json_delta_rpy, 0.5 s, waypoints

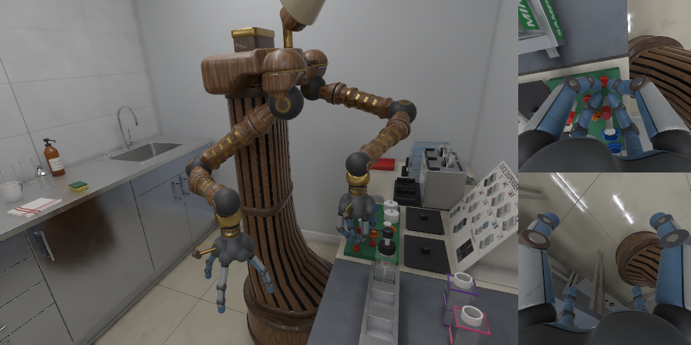R 3 -617 56, 0 0 -100, 0 100 0, 195, tips 0 -110 179, 109 0 179, 0 109 179, -109 0 179. L 339 -314 77, 0 0 -100, -86 -51 0, 21, tips 0 20 179, 20 0 178, 0 -20 178, -20 0 178. Base. Camera 383 -1243 695, -37 86 -36, 93 36 -9

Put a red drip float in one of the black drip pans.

{"right": {"position": {"x": 0.0, "y": 0.1, "z": 0.0}, "rotation": {"roll": -0.1, "pitch": -0.1, "yaw": 0.0}, "thumb": {"thumb_x": 0.0, "thumb_y": 0.1, "thumb_z": 0.0}, "index": {"index_x": -0.1, "index_y": 0.0, "index_z": 0.0}, "middle": {"middle_x": 0.0, "middle_y": -0.1, "middle_z": 0.0}, "ring": {"ring_x": 0.1, "ring_y": 0.0, "ring_z": 0.0}}, "left": {"position": {"x": 0.2, "y": 0.5, "z": -23.7}, "grip": 0.07, "thumb": {"thumb_x": 0.0, "thumb_y": -4.0, "thumb_z": 0.0}, "index": {"index_x": -4.0, "index_y": 0.0, "index_z": 0.0}, "middle": {"middle_x": 0.0, "middle_y": 4.0, "middle_z": 0.0}, "ring": {"ring_x": 4.0, "ring_y": 0.0, "ring_z": 0.0}}, "base": {"forward": -0.2, "left": 0.4, "turn_left": 0.0}}
